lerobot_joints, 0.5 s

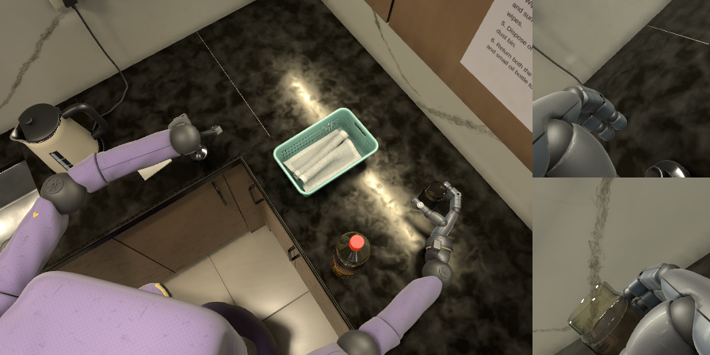R joints 37 40 6 38 129 -37 -15, 636 -591 66, 78 63 -5, 63 -78 0, 74, tips 17 -5 106, 26 85 106, 7 85 106. L joints 93 2 -90 56 50 -94 99, 652 73 111, 1 0 -100, -71 -70 -1, 73, tips 17 4 105, 26 -84 107, 7 -84 107. Torso joints 331. Camera 203 -340 1108, 35 17 -92, 24 -97 -8
{"right_j1.pos": 37.5, "right_j2.pos": 39.8, "right_j3.pos": 6.0, "right_j4.pos": 38.1, "right_j5.pos": 129.3, "right_j6.pos": -36.7, "right_j7.pos": -15.0, "right_grip.pos": 90, "right_thumb_x.pos": 17.0, "right_thumb_y.pos": -4.8, "right_thumb_z.pos": 105.8, "right_index_x.pos": 26.3, "right_index_y.pos": 85.3, "right_index_z.pos": 106.4, "right_middle_x.pos": 7.2, "right_middle_y.pos": 85.3, "right_middle_z.pos": 106.4, "left_j1.pos": 92.5, "left_j2.pos": 1.7, "left_j3.pos": -90.2, "left_j4.pos": 56.4, "left_j5.pos": 49.7, "left_j6.pos": -93.6, "left_j7.pos": 99.3, "left_grip.pos": 88, "left_thumb_x.pos": 16.6, "left_thumb_y.pos": 4.1, "left_thumb_z.pos": 105.2, "left_index_x.pos": 26.3, "left_index_y.pos": -84.2, "left_index_z.pos": 106.7, "left_middle_x.pos": 7.2, "left_middle_y.pos": -84.2, "left_middle_z.pos": 106.7, "t1.pos": 330.6}

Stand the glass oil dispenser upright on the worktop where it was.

{"right_j1.pos": 25.8, "right_j2.pos": 47.6, "right_j3.pos": 10.2, "right_j4.pos": 49.5, "right_j5.pos": 130.9, "right_j6.pos": -36.9, "right_j7.pos": -5.6, "right_grip.pos": 90, "right_thumb_x.pos": 16.8, "right_thumb_y.pos": -5.4, "right_thumb_z.pos": 105.0, "right_index_x.pos": 26.3, "right_index_y.pos": 84.7, "right_index_z.pos": 106.1, "right_middle_x.pos": 7.2, "right_middle_y.pos": 85.6, "right_middle_z.pos": 106.5, "left_j1.pos": 92.6, "left_j2.pos": 1.5, "left_j3.pos": -90.2, "left_j4.pos": 56.0, "left_j5.pos": 49.7, "left_j6.pos": -93.5, "left_j7.pos": 99.0, "left_grip.pos": 89, "left_thumb_x.pos": 16.4, "left_thumb_y.pos": 4.1, "left_thumb_z.pos": 105.2, "left_index_x.pos": 26.3, "left_index_y.pos": -84.4, "left_index_z.pos": 106.6, "left_middle_x.pos": 7.2, "left_middle_y.pos": -84.3, "left_middle_z.pos": 106.7, "t1.pos": 330.6}
